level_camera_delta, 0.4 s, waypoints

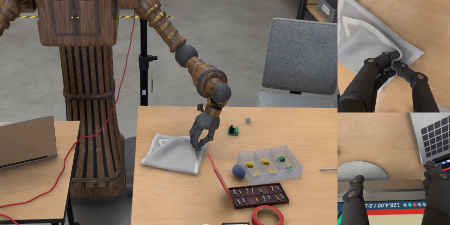R -781 971 1191, 0 100 0, 100 0 7, 126, tips 0 -75 145, 23 74 147, 0 74 147, -23 74 147. L 141 1055 1358, -30 95 -8, 92 31 26, 0, tips 0 7 145, 23 2 146, 0 -11 148, -23 -1 145. Camera 1085, 1 56 83, 100 -3 0

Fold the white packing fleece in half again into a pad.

R500500500 L507490511500470500500t500487495i500504498m500509497r500502499
